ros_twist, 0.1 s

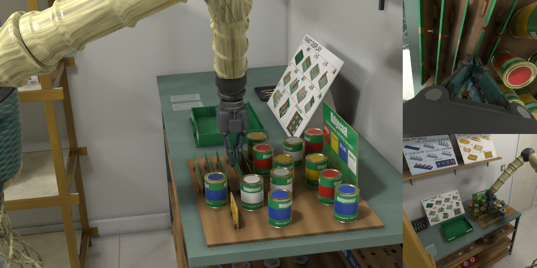R 669 -310 922, 0 -1 -100, 86 -52 0, 2. Base. Camera -255 -1405 1574, 55 74 -37, 79 -61 -5

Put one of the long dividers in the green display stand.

twist: {linear: {x: 0.094, y: 0.097, z: 0.083}, angular: {x: 0.00, y: 0.00, z: 0.00}}
gripper: {position: 0.000}
cmd_vel: {linear: {x: 0.000, y: 0.000}, angular: {z: 0.00}}
